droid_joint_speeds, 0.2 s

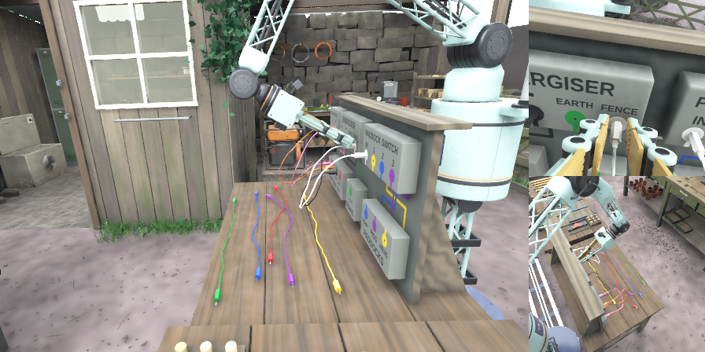R joints -16 58 94 14 87 7, 536 233 302, -87 0 -50, 0 100 0, 24. Torso joints 331. Camera 756 1141 494, 2 -95 -32, -100 -1 -4

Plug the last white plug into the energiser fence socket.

[0.00, 0.00, -0.01, 0.00, 0.01, 0.00, 0.86, 0.000]
